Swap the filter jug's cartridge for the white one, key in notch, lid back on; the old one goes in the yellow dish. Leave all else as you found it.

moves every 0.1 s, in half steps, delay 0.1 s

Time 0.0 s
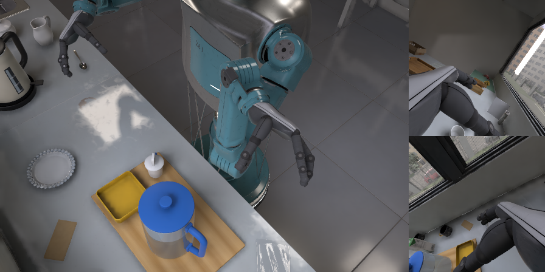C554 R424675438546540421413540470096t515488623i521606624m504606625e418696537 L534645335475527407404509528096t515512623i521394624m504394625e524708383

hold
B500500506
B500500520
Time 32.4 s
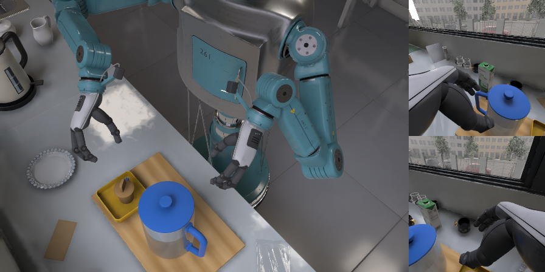C554 R443689377545579458431500428060t515509625i521584625m504584626e409661481 L511685361438579498494498600060t515491624i521416626m504416625e582705378

done
